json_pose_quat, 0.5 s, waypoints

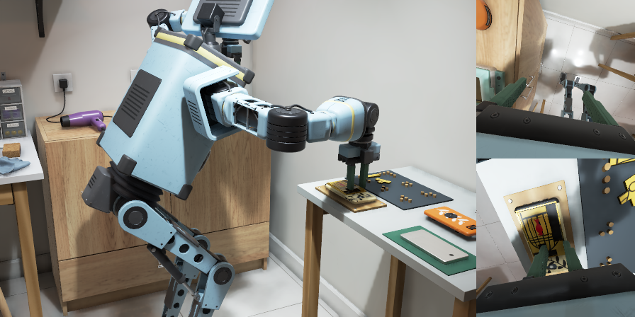R 384 -493 42, -1 0 -100, 100 -1 -1, 31. L 354 310 243, 0 0 -100, 0 -100 0, 110. Base. Camera -549 -1665 590, 41 86 -31, 90 -43 0
{"right": {"position": [0.384, -0.493, 0.042], "rotation": [0.004, -0.712, -0.702, 0.000], "gripper": 0.031}, "left": {"position": [0.354, 0.310, 0.243], "rotation": [0.000, -1.000, -0.001, 0.000], "gripper": 0.110}, "base": [0.000, 0.000, 0.000]}

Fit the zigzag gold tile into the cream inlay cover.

{"right": {"position": [0.384, -0.493, 0.040], "rotation": [0.003, -0.715, -0.699, 0.000], "gripper": 0.046}}
